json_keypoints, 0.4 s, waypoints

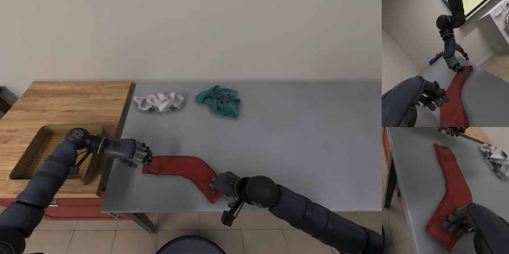R 314 -109 837, -11 -9 -99, 75 65 -14, 56, tips 15 11 124, 21 82 125, 4 83 125, -13 82 122, -28 85 109. L 419 186 877, -4 -47 -88, 7 88 -47, 49, tips 15 -15 124, 21 -79 125, 4 -79 125, -12 -79 122, -28 -82 109. Base. Head 0 52. Camera 126 0 1477, 62 0 -79, 0 -100 0
{"right": {"points": [326.6, -98.2, 956.2, 285.2, -133.5, 842.7, 342.1, -83.8, 832.1], "thumb": [14.8, 11.3, 124.5], "index": [21.1, 82.3, 125.4], "middle": [4.1, 82.8, 125.5], "ring": [-12.9, 82.3, 121.9], "little": [-27.8, 84.9, 109.4]}, "left": {"points": [423.8, 241.9, 982.8, 421.6, 216.2, 860.6, 416.3, 155.1, 893.3], "thumb": [15.2, -14.8, 123.9], "index": [21.3, -79.4, 125.3], "middle": [3.9, -79.3, 125.1], "ring": [-12.3, -79.4, 121.8], "little": [-27.9, -81.5, 109.3]}, "base": [0.0, 0.0, 0.000], "head": [0.002, 0.907]}

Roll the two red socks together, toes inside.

{"right": {"points": [326.4, -97.4, 981.7, 288.6, -130.3, 866.2, 345.5, -80.5, 858.4], "thumb": [15.0, 11.5, 124.4], "index": [21.1, 81.9, 125.4], "middle": [4.1, 82.2, 125.5], "ring": [-12.9, 82.5, 121.9], "little": [-27.6, 84.4, 109.4]}, "left": {"points": [423.3, 241.5, 983.2, 421.3, 216.2, 860.8, 416.1, 154.7, 893.6], "thumb": [15.3, -14.5, 123.9], "index": [21.3, -79.6, 125.3], "middle": [3.9, -79.5, 125.1], "ring": [-12.2, -79.6, 121.8], "little": [-27.9, -81.7, 109.3]}}
